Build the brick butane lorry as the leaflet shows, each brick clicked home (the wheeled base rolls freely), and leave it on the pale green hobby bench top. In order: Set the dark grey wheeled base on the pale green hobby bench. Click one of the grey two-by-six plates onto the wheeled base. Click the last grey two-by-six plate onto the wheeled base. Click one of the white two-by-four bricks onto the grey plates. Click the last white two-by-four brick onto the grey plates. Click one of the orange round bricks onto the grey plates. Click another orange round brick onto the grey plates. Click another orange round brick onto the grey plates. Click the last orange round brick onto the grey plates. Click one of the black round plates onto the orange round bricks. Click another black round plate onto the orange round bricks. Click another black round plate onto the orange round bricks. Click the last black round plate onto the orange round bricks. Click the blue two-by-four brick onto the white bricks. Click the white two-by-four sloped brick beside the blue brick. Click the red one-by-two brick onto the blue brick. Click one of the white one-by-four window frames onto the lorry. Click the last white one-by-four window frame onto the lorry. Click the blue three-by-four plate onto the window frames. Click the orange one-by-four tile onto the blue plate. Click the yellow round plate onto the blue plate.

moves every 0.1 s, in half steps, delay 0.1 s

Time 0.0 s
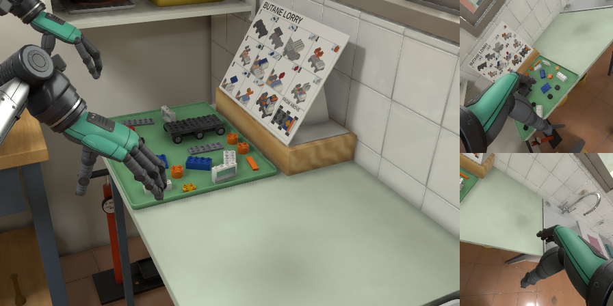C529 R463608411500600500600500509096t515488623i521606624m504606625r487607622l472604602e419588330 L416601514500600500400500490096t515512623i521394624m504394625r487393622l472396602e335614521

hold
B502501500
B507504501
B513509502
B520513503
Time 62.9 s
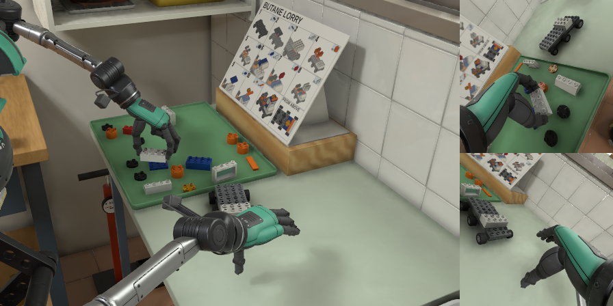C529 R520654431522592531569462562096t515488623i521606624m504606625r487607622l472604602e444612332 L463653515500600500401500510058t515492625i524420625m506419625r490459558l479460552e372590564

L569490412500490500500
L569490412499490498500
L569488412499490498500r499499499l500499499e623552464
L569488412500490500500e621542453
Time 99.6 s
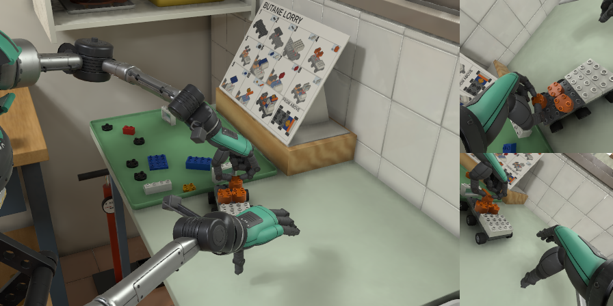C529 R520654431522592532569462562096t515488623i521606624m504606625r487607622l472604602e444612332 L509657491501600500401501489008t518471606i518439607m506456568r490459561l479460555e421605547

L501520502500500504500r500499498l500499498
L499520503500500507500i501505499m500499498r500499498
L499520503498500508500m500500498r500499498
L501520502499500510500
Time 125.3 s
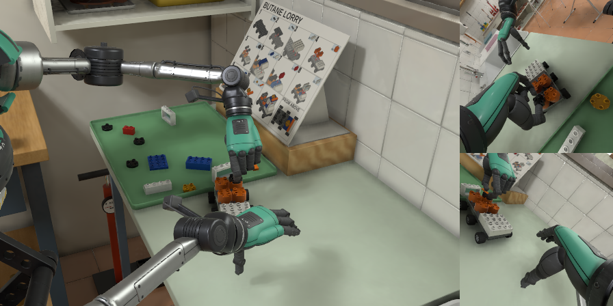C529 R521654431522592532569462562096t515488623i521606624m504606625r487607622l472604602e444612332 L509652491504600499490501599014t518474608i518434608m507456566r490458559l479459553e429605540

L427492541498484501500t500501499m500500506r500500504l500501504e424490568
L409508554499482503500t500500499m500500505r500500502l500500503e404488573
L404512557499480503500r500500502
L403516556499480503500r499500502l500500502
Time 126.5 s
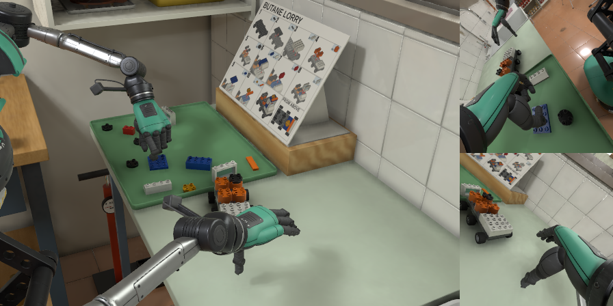C529 R520654431522592532569462562096t515488623i521606624m504606625r487607622l472604602e444612332 L450659524501600500450501586018t517476606i517430607m507456574r490460566l478461560e363585562

L445528533501488502500
L471532517
L488532507
L498520501
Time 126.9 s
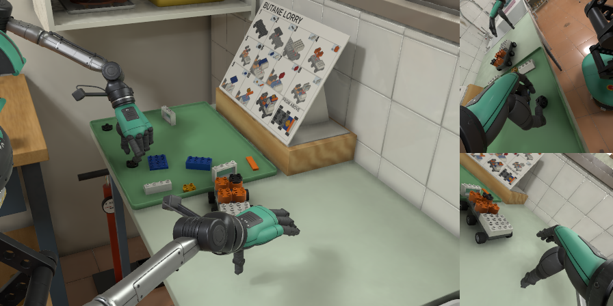C529 R520654431522592532569462562096t515488623i521606624m504606625r487607622l472604602e444612332 L443665529500600500445500584018t517476606i517430607m507456574r490460566l478461560e358582561

L502506499
hold
L500500500
Lt500497500i500503500
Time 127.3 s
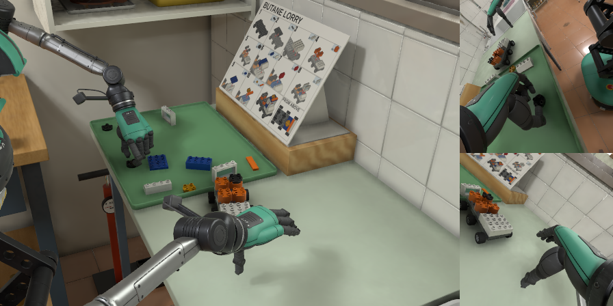C529 R520654431522592532569462562096t515488623i521606624m504606625r487607622l472604602e444612332 L443666528500600500445500584018t517476606i517430607m507456574r490460566l478461560e358582561

L500506500500498500500t500495500i500505500
L500510500
L499508498i500505500
Li500505500
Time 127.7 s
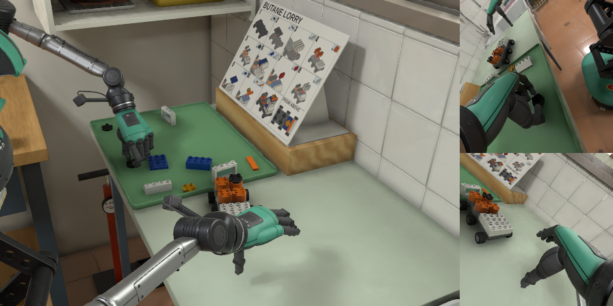C529 R520654431522592531569462562096t515488623i521606624m504606625r487607622l472604602e444612332 L443668528500600500444500583012t517472606i517434607m507456574r490460566l478461560e358582561

L500500500t500499500
Lt500498500i500505500
Lt500500499i500501500
Lt500498499i500503499m500500498r500499498l501500498
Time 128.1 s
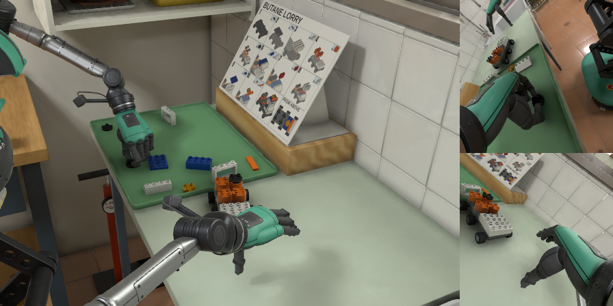C529 R520654431522592532569462562096t515488623i521606624m504606625r487607622l472604602e444612332 L443668528500600500444500583008t517471607i518439608m507456574r490460566l478461560e359583561

Lm500500497r500500497
Lt501496499i501503499m500500497r500500497l501500497
L500496500t501498499m500500497r500500497
L507480496m500500497l500500498
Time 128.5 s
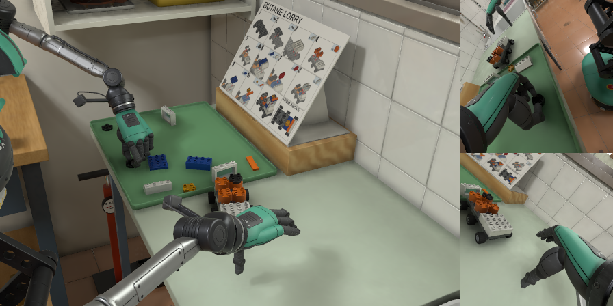C529 R520654431522592531569462562096t515488623i521606624m504606625r487607622l472604602e444612332 L443668528500600500444500583008t518470607i518438608m507456571r490460563l479461557e358583561

L516464488500504500500r500499498l500499498
L541458471500510500500t500499499i500503498
L566462454498514501500
L585468443498518501500
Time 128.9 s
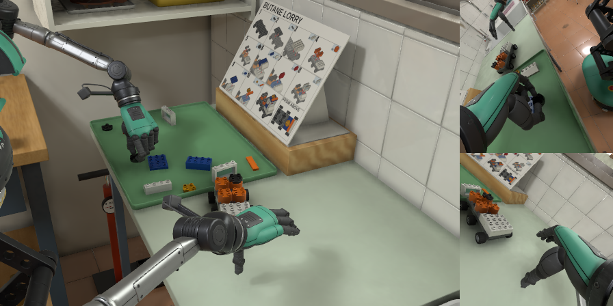C529 R520654431522592531569462562096t515488623i521606624m504606625r487607622l472604602e444612332 L449661524500600500448500586008t518470607i518438608m507456568r490459561l479460555e361584562

L591472439500520500500
L593474437499520498500
L590474437499520498500
L590474437500520500500t499498499
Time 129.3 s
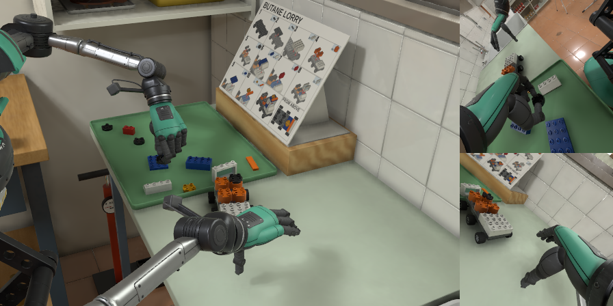C529 R520654431522592531569462562096t515488623i521606624m504606625r487607622l472604602e444612332 L470655511500600499463501593008t518470607i518438608m507456568r490459561l479460555e386597563

L590474437500520500500i501504498m500500499r500499499l500500499
L592474436499520498500m500500498e611522459
L590478437501520497500t500496498i501505498r500499498l500499498
L585482440501520497500m500499498
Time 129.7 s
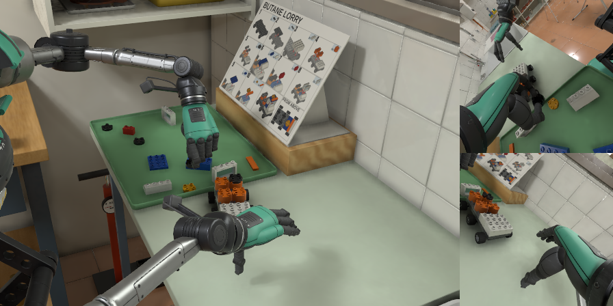C529 R520654431522592531569462562096t515488623i521606624m504606625r487607622l472604602e444612332 L489650498500600499477501597008t518470607i518438608m507456567r490458560l478460554e410603554

L573490447499518498500m500499498r500500498
L550506463499512498500
L526522482502506499500
L509522495
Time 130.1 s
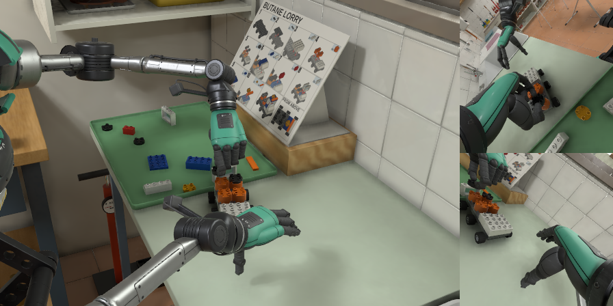C529 R521654431522592531569462562096t515488623i521606624m504606625r487607622l472604602e444612332 L501651490500600499487501599008t518470607i518438608m507455565r490458558l478459553e424605545

L500512500t500498498i501504498
Lm500501501r500500501l501501501
Lm500501502r500500502
hold
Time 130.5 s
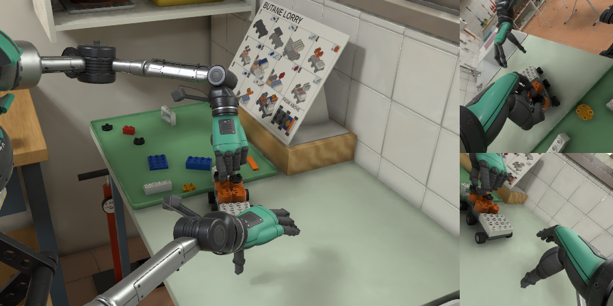C529 R520654431522592531569462562096t515488623i521606624m504606625r487607622l472604602e444612332 L501652490500600500487500599008t518470607i518438608m507456565r490458558l479459553e424606545

Lm500500502l500500501
L500500500
L502502499500506500500
L502502499500510500500
L502504499500508500500
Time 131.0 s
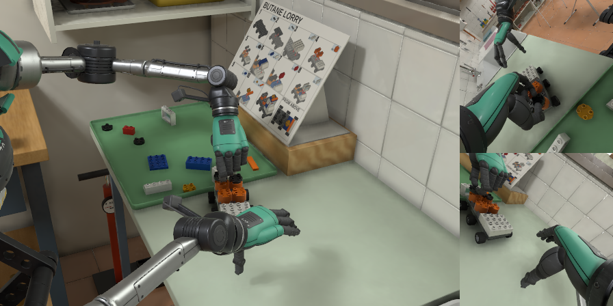C529 R520654431522592531569462562096t515488623i521606624m504606625r487607622l472604602e444612332 L501653490500600500489500599008t518470607i518438608m507456568r490458560l479460554e425606544

L503504501
L500504500
L500504500
L500504500
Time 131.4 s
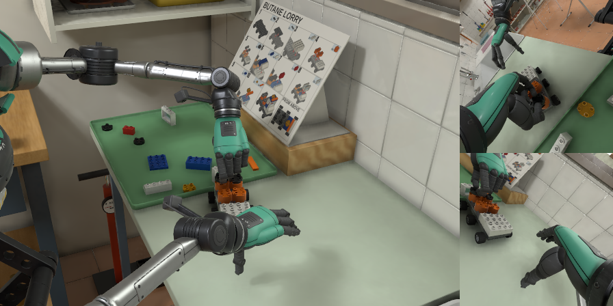C529 R520654431522592531569462562096t515488623i521606624m504606625r487607622l472604602e444612332 L501653490500600499492501600008t518470607i518438608m507456568r490458560l479460554e425607543

L500504500
hold
hold
L500502500
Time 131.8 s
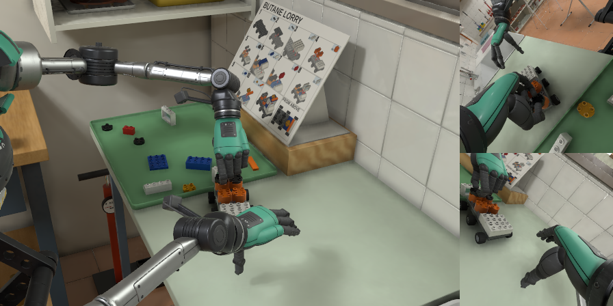C529 R520654431522592532569462562096t515488623i521606624m504606625r487607622l472604602e444612332 L501654490500600499491501600008t518470607i518438608m507456568r490458560l479460554e425607543

L500506500t499498499i501505498
L500514500m500500499
L500520500t499497499i501506498r500500499l500500499
L498524501m500500498r500500498
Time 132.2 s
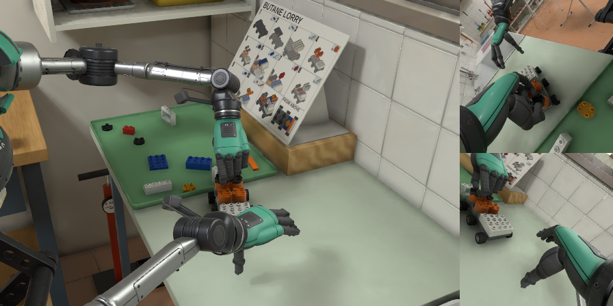C529 R520654431522592532569462562096t515488623i521606624m504606625r487607622l472604602e444612332 L502654489501600499491501600008t518470606i518438608m507456567r490458560l479460554e425607543

L498520501503502501500m500499498l500499498
L499520503508502502500
L499520503510500501500t498497499r499499499
L498520504510500501500
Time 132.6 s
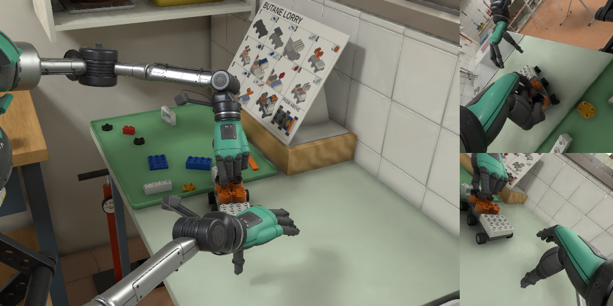C529 R520654431522592532569462562096t515488623i521606624m504606625r487607622l472604602e444612332 L502655489500600502492498600008t519470606i518438607m507455565r490458558l478459552e426607542

L498520504508500502500
hold
L498516504501500502500t499496498m500500499
L499510505497502502500
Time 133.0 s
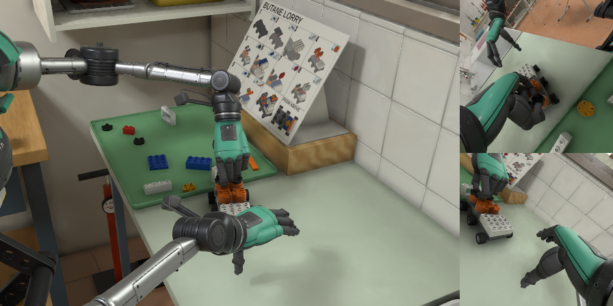C529 R520654431522592532569462562096t515488623i521606624m504606625r487607622l472604602e444612332 L502655489500600505491495599008t519470607i518438606m507455565r490457558l478459552e426606542

L499506505494502501500
L499502503493500500500
L498502501
L498502501
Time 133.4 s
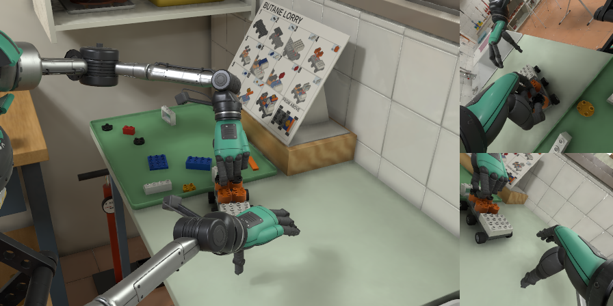C529 R520654431522592532569462562096t515488623i521606624m504606625r487607622l472604602e444612332 L502655490500600501492499600008t519470607i518438608m507455564r490457558l478459552e426607543

Le499494503
hold
hold
hold
